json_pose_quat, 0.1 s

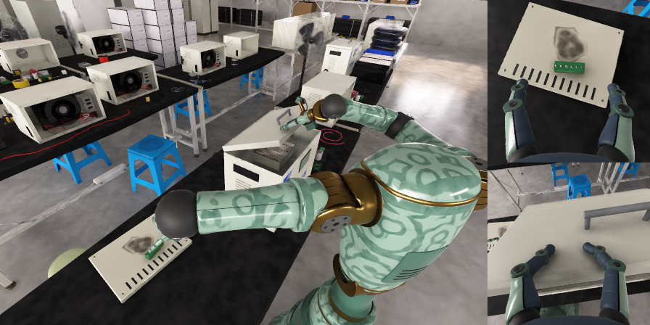R 411 110 422, 60 49 -63, 63 -77 0, 30, tips 0 -21 97, 0 21 97. L 257 549 132, 36 50 -79, 80 -59 -1, 83, tips 0 50 96, 0 -50 97. Camera -250 397 803, 78 -17 -61, -20 -98 3
{"right": {"position": [0.411, 0.110, 0.422], "rotation": [0.145, -0.849, -0.303, -0.407], "gripper": 0.030, "thumb": [0.000, -0.021, 0.097], "index": [0.000, 0.021, 0.097]}, "left": {"position": [0.257, 0.549, 0.132], "rotation": [0.151, -0.844, -0.424, -0.291], "gripper": 0.083, "thumb": [0.000, 0.050, 0.096], "index": [0.000, -0.050, 0.097]}}

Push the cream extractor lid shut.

{"right": {"position": [0.401, 0.099, 0.394], "rotation": [0.143, -0.855, -0.304, -0.395], "thumb": [0.000, -0.021, 0.096]}}
